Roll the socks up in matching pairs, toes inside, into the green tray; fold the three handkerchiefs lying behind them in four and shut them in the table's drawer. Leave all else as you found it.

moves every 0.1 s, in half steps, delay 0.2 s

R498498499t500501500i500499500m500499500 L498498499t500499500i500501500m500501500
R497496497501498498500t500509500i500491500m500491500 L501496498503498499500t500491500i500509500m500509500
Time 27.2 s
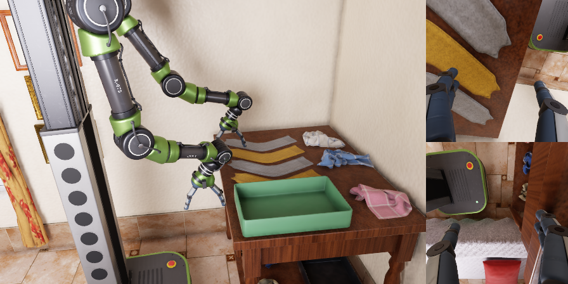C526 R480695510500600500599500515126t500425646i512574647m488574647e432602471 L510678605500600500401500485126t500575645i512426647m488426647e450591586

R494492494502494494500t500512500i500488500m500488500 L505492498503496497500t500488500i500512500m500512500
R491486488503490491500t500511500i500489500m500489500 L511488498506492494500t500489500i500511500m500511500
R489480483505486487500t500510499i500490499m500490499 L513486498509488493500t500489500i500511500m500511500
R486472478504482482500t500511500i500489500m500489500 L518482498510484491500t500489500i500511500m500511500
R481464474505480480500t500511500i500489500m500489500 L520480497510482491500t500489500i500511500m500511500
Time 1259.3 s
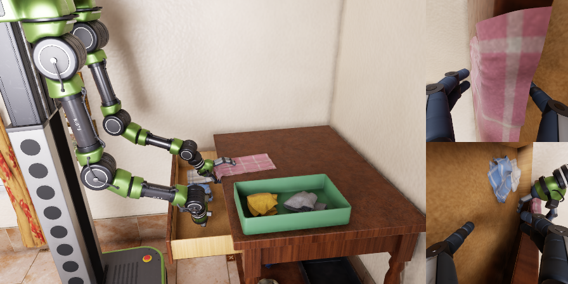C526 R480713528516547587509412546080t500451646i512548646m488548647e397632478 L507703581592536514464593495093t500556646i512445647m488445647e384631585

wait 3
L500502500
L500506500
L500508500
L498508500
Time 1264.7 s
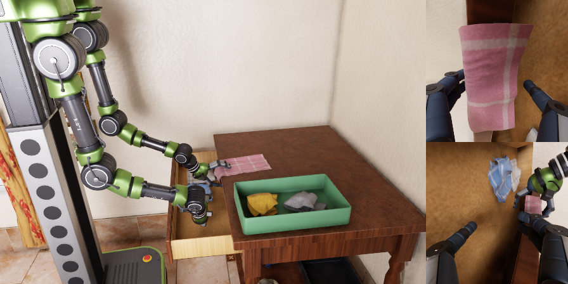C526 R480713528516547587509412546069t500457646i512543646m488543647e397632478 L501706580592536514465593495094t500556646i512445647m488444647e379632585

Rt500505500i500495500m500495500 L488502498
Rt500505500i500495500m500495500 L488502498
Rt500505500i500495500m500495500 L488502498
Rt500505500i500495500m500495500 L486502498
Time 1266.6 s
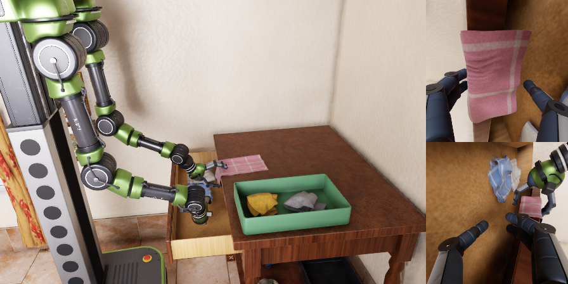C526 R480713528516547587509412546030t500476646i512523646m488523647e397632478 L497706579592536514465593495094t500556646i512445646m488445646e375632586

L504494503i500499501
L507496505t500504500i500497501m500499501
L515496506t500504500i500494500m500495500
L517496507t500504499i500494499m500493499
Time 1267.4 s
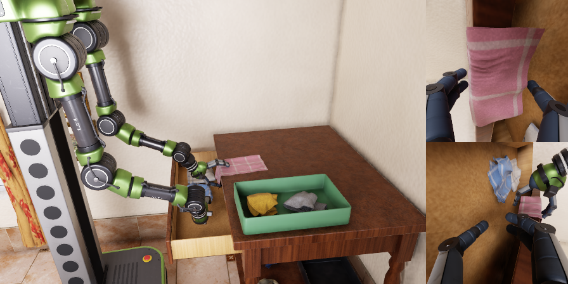C526 R480713528516547587509412546030t500476646i512523646m488523647e397632478 L500705580592536514464593495105t500562645i512440647m488440647e377632585

L524492504
L520492503
L516488502
L512484502t500499500i500501500m500501500
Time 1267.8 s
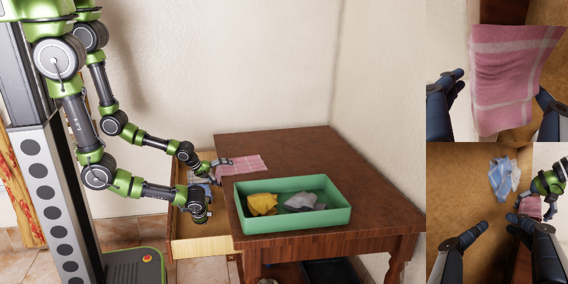C526 R480713528516547587509412546030t500476646i512523646m488523647e397632478 L504704581592536514464593495112t500565645i512436646m488436646e381632585

L506484501t500494501i500504501m500504501
L502484500t500496500i500503500m500504500
L496486499t500493501i500505501m500505501
L494488499t500485501i500512501m500512501
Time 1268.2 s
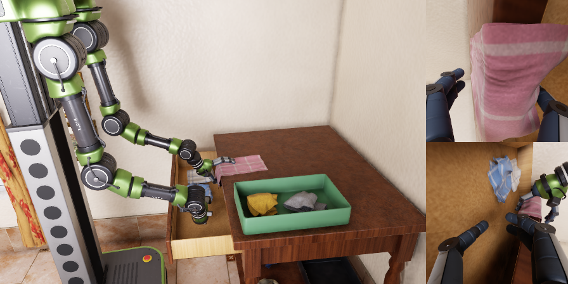C526 R480713528516547587509412546030t500476646i512523646m488523647e397632478 L506702581592536514464593495110t500564645i512437647m488437647e382632585

L494490499t500498500i500501500m500502500
L494492499t500490500i500508500m500508500
Lt500507499i500496499m500496499
Li500497499
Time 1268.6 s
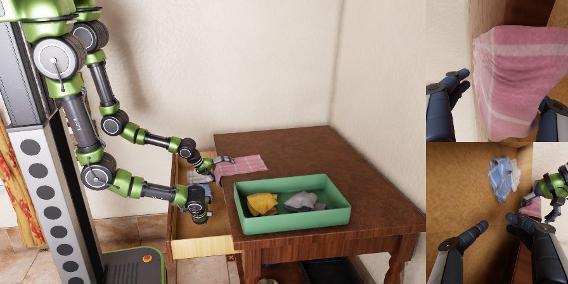C526 R480713528516547587509412546030t500476646i512523646m488523647e397632478 L506701581592537514464593495090t500552647i512445648m488446648e381632585

hold
hold
hold
hold
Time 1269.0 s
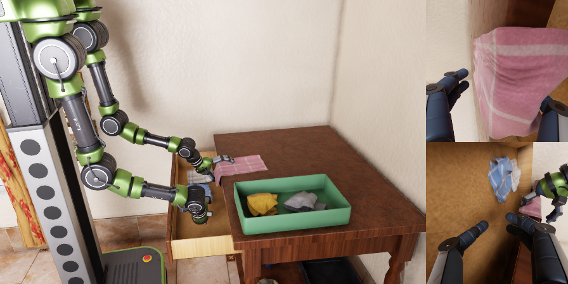C526 R480713528516547587509412546030t500476646i512523646m488523647e397632478 L505700581592536514464593495099t500559646i512442647m488443647e381632585

L496494501t500498500i500502500m500502500
L492490501500500498500t500492501i500507501m500506501
L486488500t500497500i500503500m500502500
L480488497t500487501i500510501m500510501
L476490496t500499499i500502499m500502499
L476490496t500494500i500505500m500505500
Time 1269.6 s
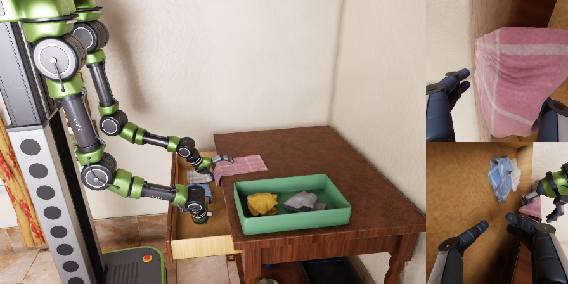C526 R480713528516547587509412546030t500476646i512523646m488523647e397632478 L505699581592536514464593495091t500554646i512446647m488446647e379632585

L474492496t500484498i500513499m500513499
L472492496t500497500i500503500m500503500
L470492495t500487498i500511499m500511499
L470488495t500504500i500499500m500499500
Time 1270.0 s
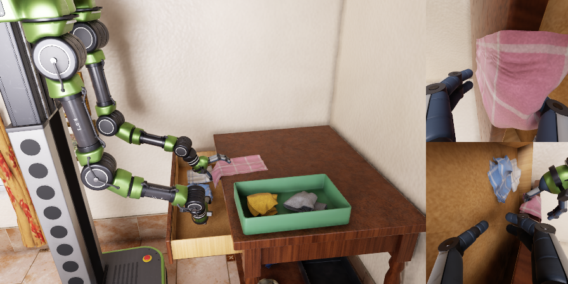C526 R480713528516547587509412546030t500476646i512523646m488523647e397632478 L501698581592536514465593495076t500546646i512453647m488453647e376632586

L470488495t500503500i500499500
L474484496t500503500i500498500m500499500
L476488496t500500501
L482490497t500498500
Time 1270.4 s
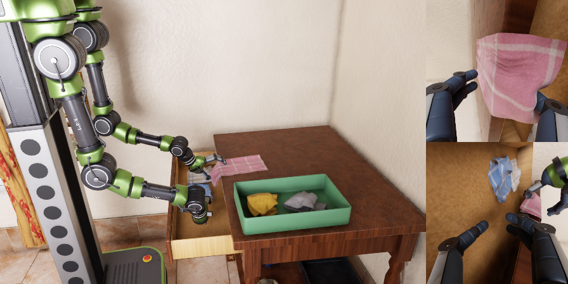C526 R480713528516547587509412546030t500476646i512523646m488523647e397632478 L497696580592536514465593495069t500544645i512458646m488458647e371632586

L488492498
hold
hold
hold
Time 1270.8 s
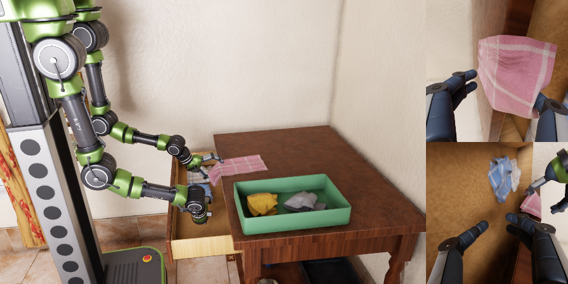C526 R480713528516547587509412546030t500476646i512523646m488523647e397632478 L494695580592536514465593495069t500544646i512458646m488458646e368632587

hold
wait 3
L492498499t500497500i500503500m500503500
L486494498498500500500t500494499i500505500m500505500
L480490497t500497500i500503500m500503500
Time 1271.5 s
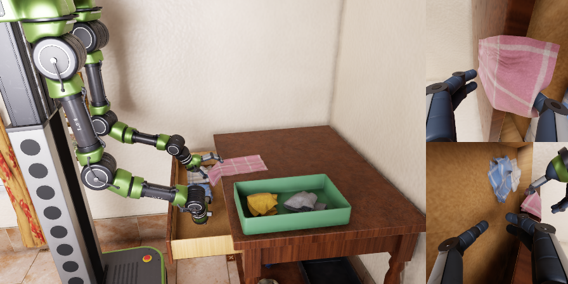C526 R480713528516547587509412546030t500476646i512523646m488523647e397632478 L494695580592536514465593495068t500543646i512458646m488458646e367632587

L478488497t500495500i500505500m500505500
L478486497t500495500i500505500m500505500
L476486496t500495500i500505500m500505500
L478484497t500495500i500505500m500505500
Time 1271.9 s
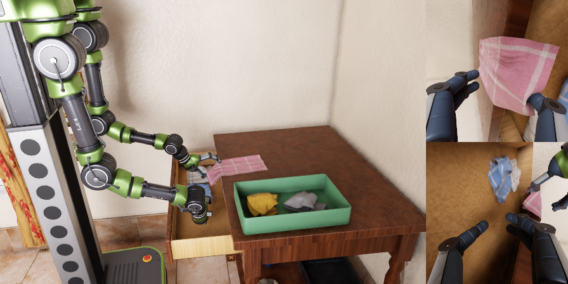C526 R480713528516547587509412546030t500476646i512523646m488523647e397632478 L491694579592536514465593494058t500538645i512462646m488463646e365632588

L480486497t500495500i500505500m500505500
L482488497t500495500i500505500m500505500
L484490498t500495500i500505500m500505500
L488492498t500495500i500505500m500505500
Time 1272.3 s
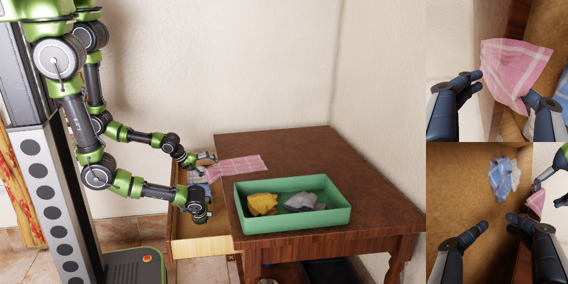C526 R480713528516547587509412546030t500476646i512523646m488523647e397632478 L488691579592536513465593494046t500532645i512468646m488468647e362631588

L490494498t500496500i500505500m500505500
Lt500498500i500501500m500502500
Lt500490497i500507498m500507498
Lt500499500i500502500m500502500
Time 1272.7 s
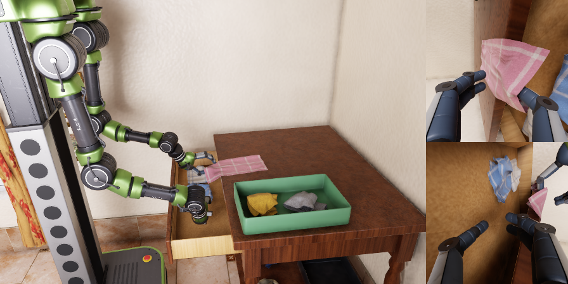C526 R480713528516547587509412546030t500476646i512523646m488523647e397632478 L486690578592536514465593494035t500526645i512474646m488474646e360631589

Lt500494499i500505499m500505499
Lt500504502i500499501m500499501
Lt500503501
Lm500498501
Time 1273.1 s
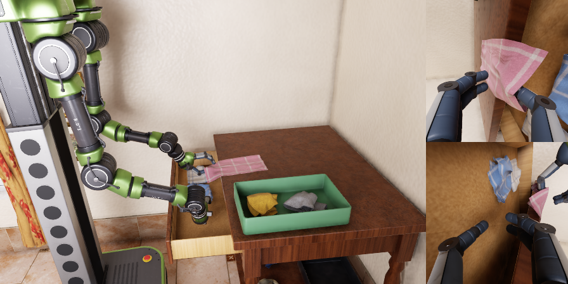C526 R480713528516547587509412546030t500476646i512523646m488523647e397632478 L486690578592536514465593494026t500521644i512478646m488478646e359631589

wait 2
Lt500499500i500501500m500501500
L498502500t500497499m500502499
L496504499t500490497i500507498m500508498
L496506499t500496500i500504500m500504500
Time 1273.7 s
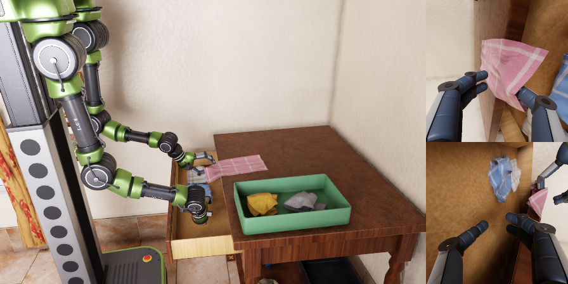C526 R480713528516547587509412546030t500476646i512523646m488523647e397632478 L486690578592536514465593494031t500524645i512477646m488477647e359631589

L496506499t500497501i500504501m500503501
L496506499t500499502i500502501m500503501
L496506499t500497501i500504501m500504501
L496506499t500496500i500505500m500505500
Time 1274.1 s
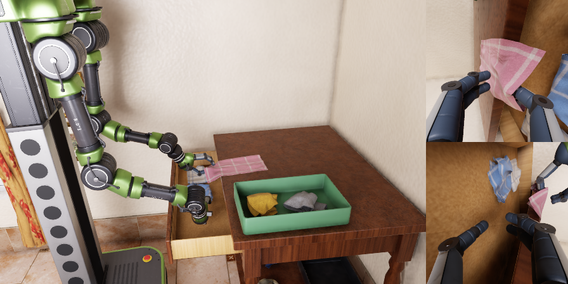C526 R480713528516547587509412546030t500476646i512523646m488523647e397632478 L486691578592536514465593494021t500519645i512481647m488481646e359631589

L496506499t500493497i500506498m500505498
L494506499t500483493i500513495m500513495
L494506499t500496500i500505500m500505500
L494506499
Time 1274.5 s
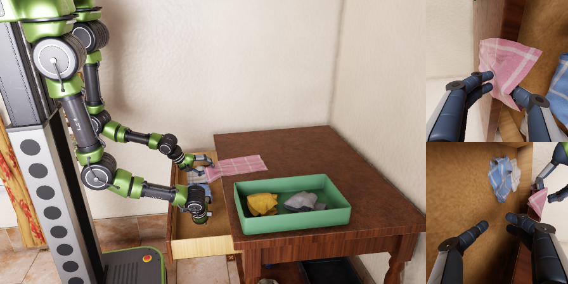C526 R480713528516547587509412546030t500476646i512523646m488523647e397632478 L485693578592536514465593494009t500513644i512487646m488487646e359631589

L496506499t500503503i500500502m500500502
Lt500499502i500503501m500503501
Lt500497501i500504500m500504500
Lt500496500i500505500m500505500
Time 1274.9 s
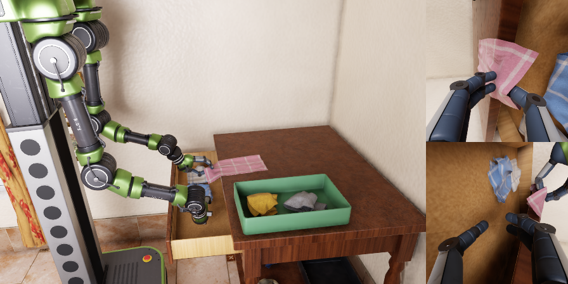C526 R480713528516547587509412546030t500476646i512523646m488523647e397632478 L485694578592536514465593494001t500510645i512491646m488492646e359631589

L498500500t500495500i500505500m500505500
Lt500494500i500505500m500505500
Lt500496499i500506499m500505499
Lt500485492i500512494m500513494
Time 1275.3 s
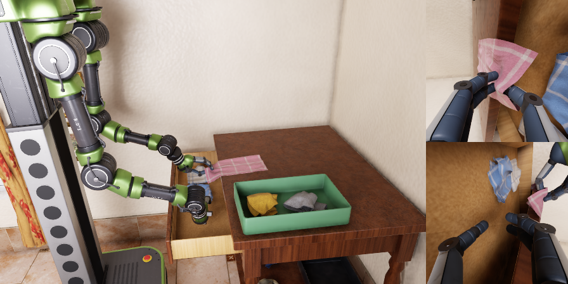C526 R480713528516547587509412546030t500476646i512523646m488523647e397632478 L485694578592536514465593494000t500508647i512494648m488495648e359631589

Lt500473483i500522488m500522488
Lt500466476i500528483m500528483
Li500527484
Lt500468478
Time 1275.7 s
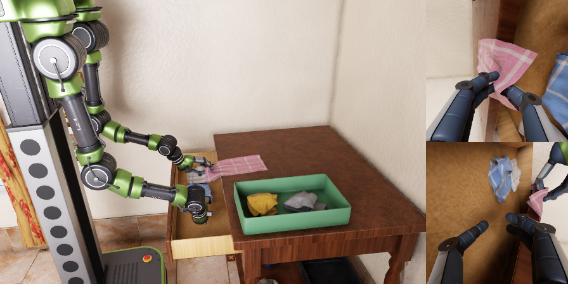C526 R480713528516547587509412546030t500476646i512523646m488523647e397632478 L485694578592536514465593494000t500506646i512496647m488496647e359631589

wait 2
R496496499t500495500i500505500m500505500 L498496500
R492492499500498500500 L500492500
R488486500 L500486502
R486482500500496500500t500498500 L500484502
R484480500 L500480502
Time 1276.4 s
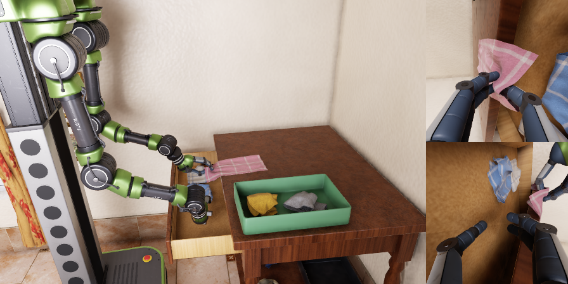C526 R480713528515547587509412546036t500473646i512526646m488526647e397632478 L485694578592536514465593494000t500506646i512496647m488496647e359631589

R482476497500496502500 L500478500500502500500
R483474495 L502476500
R483470495 L502474502
R481466493500498502500 L504470503
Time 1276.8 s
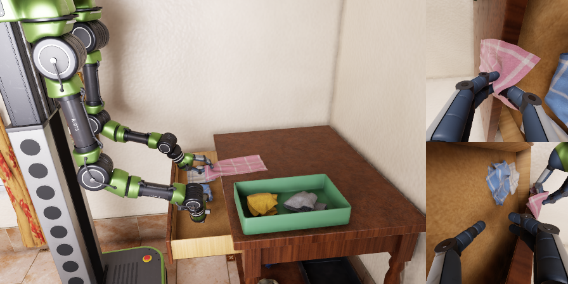C526 R478710528514547587508412546040t500471646i512528646m488528647e394632478 L485691578592536513465593494000t500506646i512496647m488496647e359631589

R483462493 L504468503
R483458491502498502500 L504466503
R485454490 L504464503
R490450488 L503464505502502500500
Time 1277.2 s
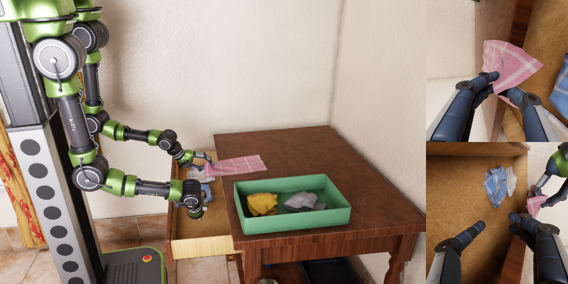C526 R475705527512548587509412547040t500471646i512528646m488528647e390632477 L486687579592536513464593494000t500506646i512496647m488496647e358631589

R492448487500500500500 L505462505
R494448487 L505464505
R498444486500502498500 L505462505
R502442484 L505462505
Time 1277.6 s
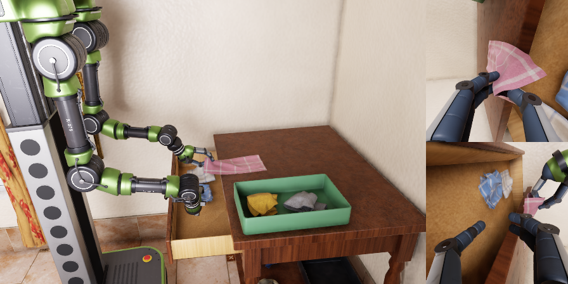C526 R473698525512547587509412546040t500471646i512528646m488528647e386632477 L486682579592536512464593495000t500506646i512496647m488496647e358631589

R507440483500504498500 L507462505500502498500
R511438481500504498500 L507464505
R513436482501506496500 L509464505
R518434476501506494500 L509464507
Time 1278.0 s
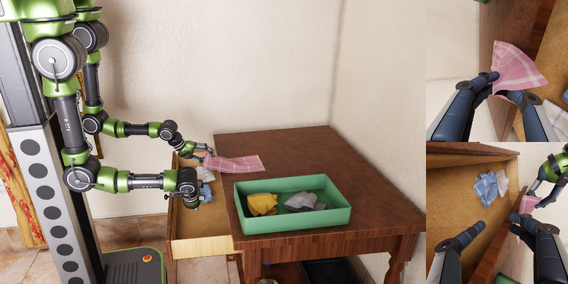C526 R474689523513547587509412546040t500471646i512528646m488528647e383632477 L488676580592536512464593496000t500506646i512496647m488496647e358631589

R523430471501510494500 L511464508500502498500
R529426458499514494500 L511464510
R535420445499518492500 L511464510
R539418429499522492500 L511464510
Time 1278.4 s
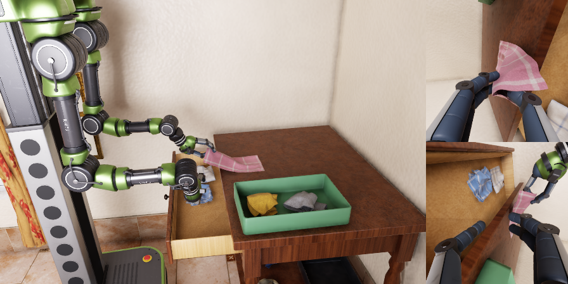C526 R477680519517547587509412546040t500471646i512528646m488528647e383632477 L489671581593536511465593496000t500506646i512496647m488496647e358631588

R541414417499526492500 L511464510500502500500
R541414405499530492500 L513464510
R538412395499534492500 L513464510
R535416388499536492500 L513464510500502498500
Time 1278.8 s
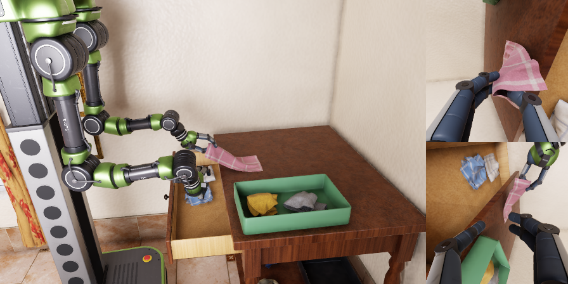C526 R483667509528547584510412546040t500471646i512528646m488528647e383632478 L491665582593535510465594496000t500506646i512496647m488496647e360631588

R530418385499538492500 L511464510
R523424386497536491500 L511464510500502498500
R517428387497538491500 L511464508
R514436393497536493500 L509464507
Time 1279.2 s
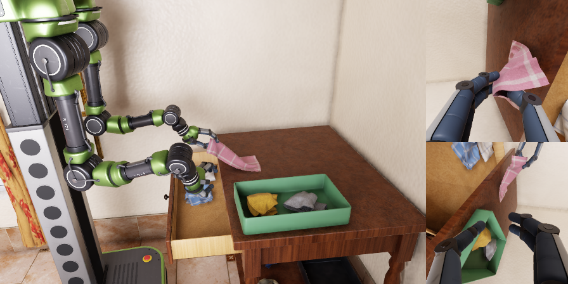C526 R489654493545545577515411544040t500471646i512528646m488528647e385632478 L493660584593535509465594497000t500506646i512496647m488496647e362631587

R513444401499534494500 L509464507500502500500
R513454413501532496500 L507464505
R514462423501530496500 L507464505500502498500
R516470432502528498500 L504464503
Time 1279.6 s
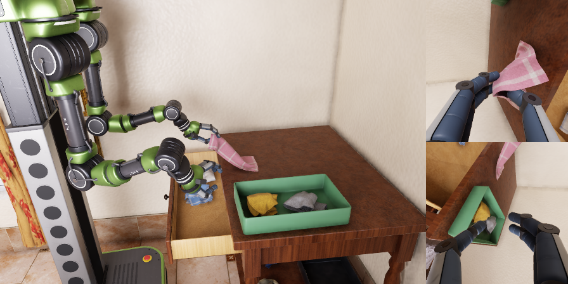C526 R493644475561544566520411542040t500471646i512528646m488528647e387632478 L495655585593535509465594497000t500506646i512496647m488496647e364632587

R520476436502528498500 L504464503
R524480435502528498500 L502464502501500496500
R529482432501528496500 L502464502501500494500
R534482426501530496500 L502462502501500492500
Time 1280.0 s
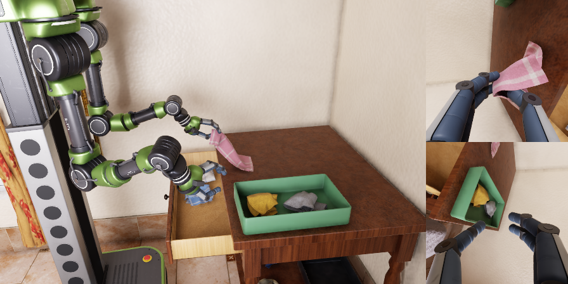C526 R496639464571543556525410537040t500471646i512528646m488528647e390632477 L496649586594534508466594497000t500506646i512496647m488496647e366632587

R536482423501532496500 L502462500501500492500
R539484419501534496500 L500462500499498492500
R542484413501536496500 L500462500499498492500
R544486410501536496500 L500464500499498492500
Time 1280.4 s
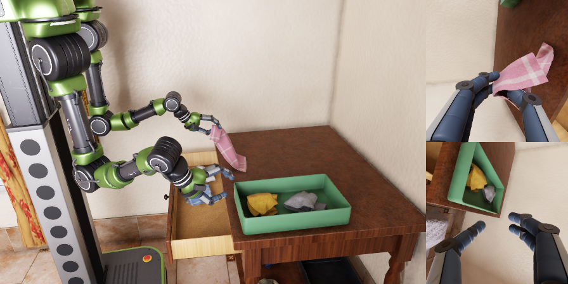C526 R501636452579541545529410532040t500471646i512528646m488528647e394632474 L497644586595531508469595498000t500506646i512496647m488496647e366632587

R545486406501538496500 L500464500501498492500
R547488402501538496500 L500462500502498490500
R548488400501538494500 L500462500502498490500
R548490400501538494500 L500464500
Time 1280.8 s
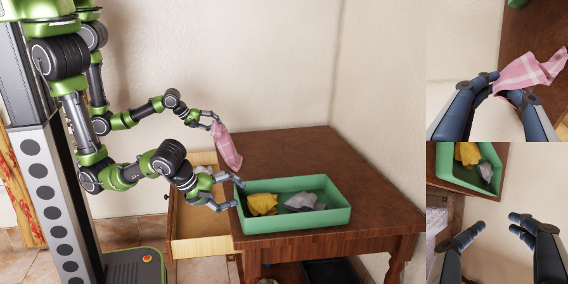C526 R508634438587539529532409526040t500471646i512528646m488528647e400631470 L497638586596527509473596498000t500506646i512496647m488496647e366632587

R547492406501536494500 L500466500501498492500
R544492410501534494500 L500468500
R541494417501532494500 L498470500501500492500
R538496425503528494500 L498472500
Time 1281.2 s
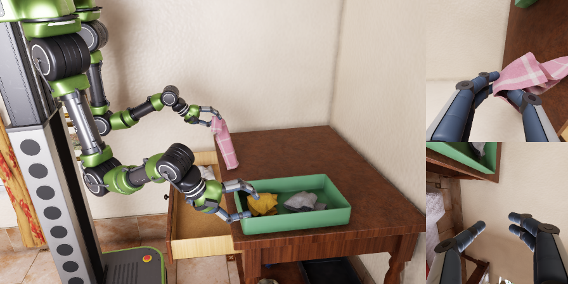C526 R516633422592537511534408519040t500471646i512528646m488528647e406630465 L498633586597523510477597498000t500506646i512496647m488496647e367632587

R535498432503526496500 L498474500501500494500
R531498440501522496500 L498478500
R528500448501520496500 L498480500499498496500
R525500455501518496500 L498482500499498496500
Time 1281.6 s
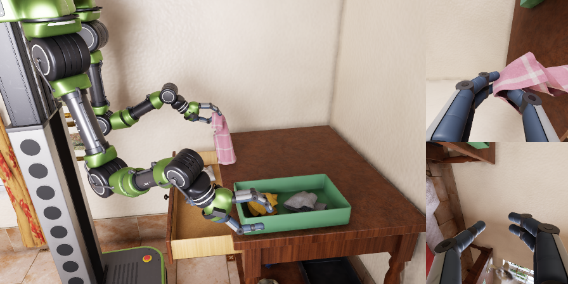C526 R523632409594534497534407512040t500471646i512528646m488528647e412628461 L498628585597520510480598499000t500506646i512496647m488496647e367632587

R520500465501514496500 L498484500
R512498477500510498500 L498488500501500496500
hold
hold
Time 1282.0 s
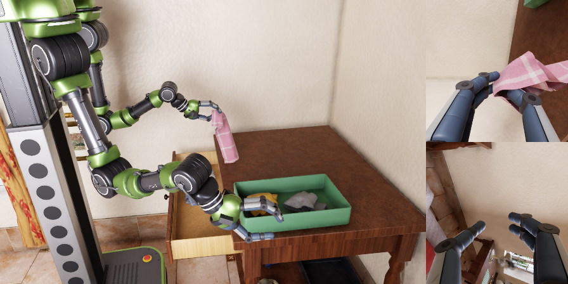C526 R527633401594532488533406508040t500471646i512528646m488528647e415627458 L498625585598518511482598498000t500506646i512496647m488496647e367632587

hold
R498498502
hold
hold
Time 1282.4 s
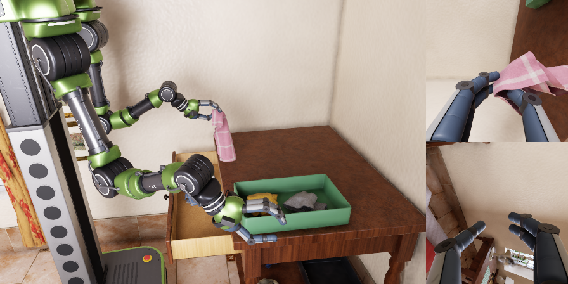C526 R528633400594532486533406507040t500471646i512528646m488528647e416626458 L498625585598517511483599499000t500506646i512496647m488496647e367632587

hold
hold
hold
hold
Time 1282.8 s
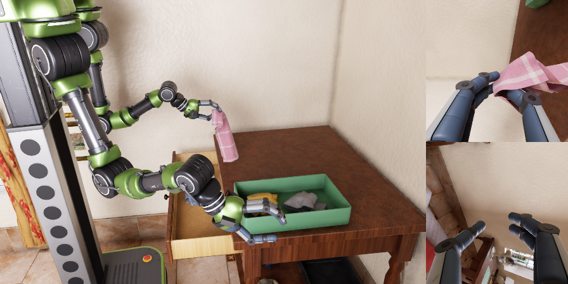C526 R528633400594532486533406507040t500471646i512528646m488528647e416626458 L498625585598517511483599499000t500506646i512496647m488496647e367632587

hold
hold
hold
hold
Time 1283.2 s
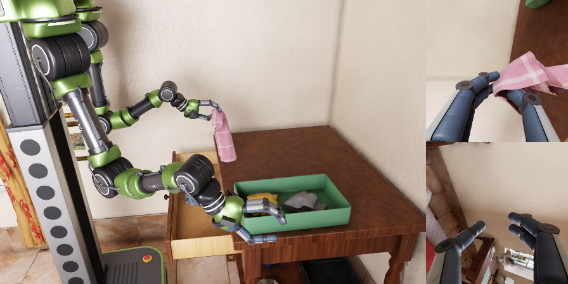C526 R528633400594532486533406507040t500471646i512528646m488528647e416626458 L498625585598517511483599499000t500506646i512496647m488496647e367632587

hold
hold
hold
hold
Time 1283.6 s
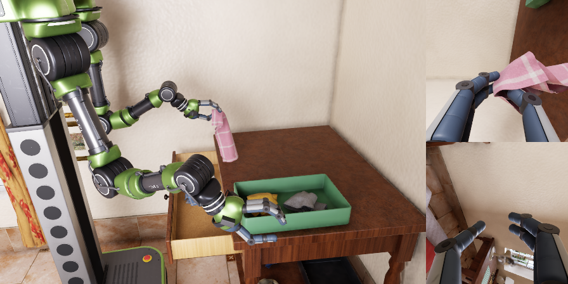C526 R528633400594532486533406507040t500471646i512528646m488528647e416626458 L498625585598517511483599499000t500506646i512496647m488496647e367632587

L494498497496498499500
L491496493494498501500
L486494488492496501500
L482492485490496500500
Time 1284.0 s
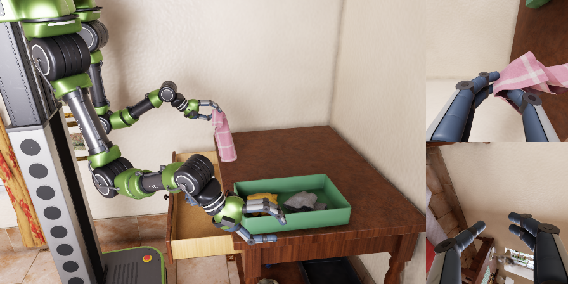C526 R528633400594532486533406507040t500471646i512528646m488528647e416626458 L498625585598517511483599498000t500506646i512496647m488496647e367632587

L481492481488494500500
L479490477484494500500
L478490472482494499500
L476490470480492501500
